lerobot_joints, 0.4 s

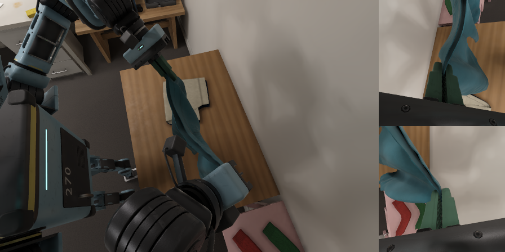R joints 118 32 -60 83 77 -101 -59, 547 -190 1407, 61 15 -78, 74 25 62, 4. L joints 128 45 -87 101 109 -61 -41, 495 112 1347, 45 -58 -67, -83 1 -56, 3. Torso joints 511. Base. Camera 460 -191 1763, 10 33 -94, 96 -28 0
{"right_j1.pos": 118.1, "right_j2.pos": 32.0, "right_j3.pos": -59.5, "right_j4.pos": 83.2, "right_j5.pos": 77.0, "right_j6.pos": -101.2, "right_j7.pos": -59.2, "right_grip.pos": 3, "left_j1.pos": 128.1, "left_j2.pos": 45.4, "left_j3.pos": -87.1, "left_j4.pos": 100.5, "left_j5.pos": 108.8, "left_j6.pos": -61.3, "left_j7.pos": -41.4, "left_grip.pos": 3, "t1.pos": 510.5, "forward.pos": 0.0, "left.pos": 0.0, "turn_left.pos": 0.0}

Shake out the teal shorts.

{"right_j1.pos": 113.6, "right_j2.pos": 36.2, "right_j3.pos": -55.2, "right_j4.pos": 85.4, "right_j5.pos": 81.3, "right_j6.pos": -98.6, "right_j7.pos": -52.8, "right_grip.pos": 5, "left_j1.pos": 137.6, "left_j2.pos": 40.9, "left_j3.pos": -91.1, "left_j4.pos": 97.0, "left_j5.pos": 102.7, "left_j6.pos": -70.6, "left_j7.pos": -32.6, "left_grip.pos": 0, "t1.pos": 511.5, "forward.pos": 0.0, "left.pos": 0.0, "turn_left.pos": 0.0}
